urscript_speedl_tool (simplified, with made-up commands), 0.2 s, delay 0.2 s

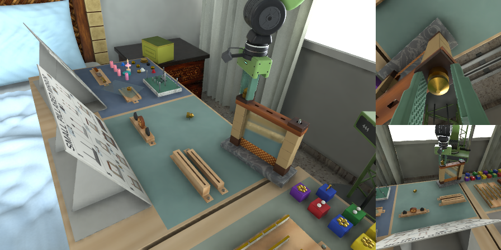R 199 374 675, 0 100 0, -28 0 96, 32. Base. Camera 585, 3 59 81, 100 -4 0

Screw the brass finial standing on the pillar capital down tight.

speedl(in_tool([0.000, 0.000, 0.002, 0.01, 0.00, -1.09]), a=5)
rq_move(177)
set_base([0.000, 0.000, 0.00])
